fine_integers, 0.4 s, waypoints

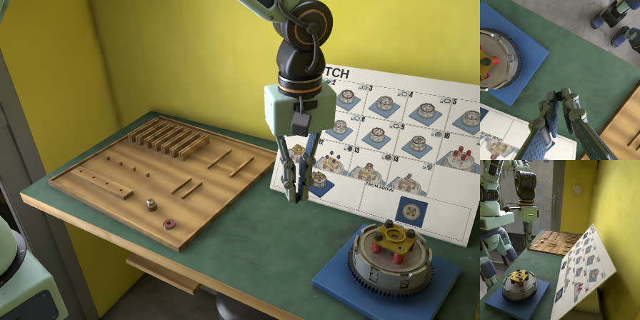R 481 -196 168, -1 0 -100, -81 59 1, 9. Base. Camera 8 -545 610, 59 60 -54, 69 -72 -6
48129,-19631,16786,14166,-27971,-61,882,0,0,0

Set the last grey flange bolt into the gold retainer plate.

51478,-33254,16640,17613,-26036,22,47,-10,6,-4
